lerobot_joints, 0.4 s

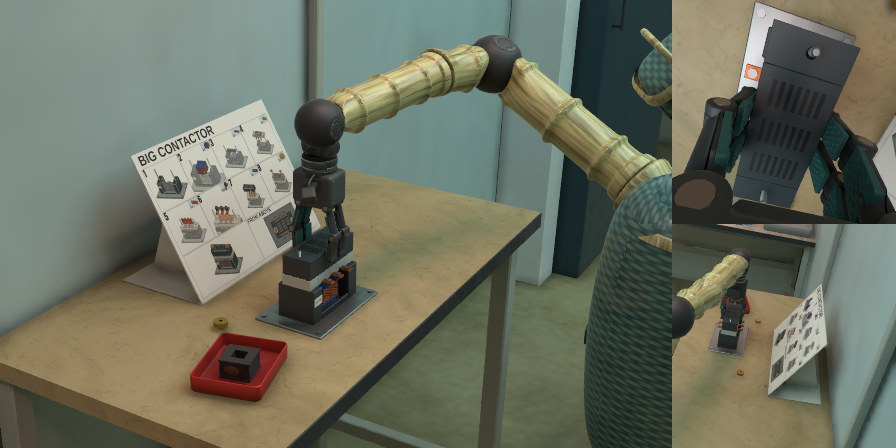R joints 119 19 79 96 -63 -86 -11, 680 98 125, 0 0 -100, 100 -8 0, 57. Torso joints 443. Camera -101 1670 937, 39 -83 -40, -90 -43 1
{"j1.pos": 118.6, "j2.pos": 18.6, "j3.pos": 78.6, "j4.pos": 96.4, "j5.pos": -63.3, "j6.pos": -85.9, "j7.pos": -11.3, "grip.pos": 51, "t1.pos": 442.6}

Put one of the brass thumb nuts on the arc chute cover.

{"j1.pos": 118.6, "j2.pos": 18.6, "j3.pos": 78.6, "j4.pos": 96.4, "j5.pos": -63.3, "j6.pos": -85.9, "j7.pos": -11.3, "grip.pos": 66, "t1.pos": 442.6}
